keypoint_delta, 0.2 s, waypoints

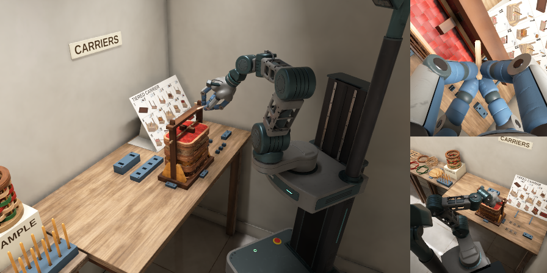R 22 532 1225, -55 78 31, 27 -18 95, 4, tips 0 -13 156, 15 0 157, 0 9 157, -9 0 157. Base. Camera 1646, 1 49 87, 100 -2 0

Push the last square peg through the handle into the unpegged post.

R479502447498498506505507495t500510495i484500492m500482489r518500489 B500500500
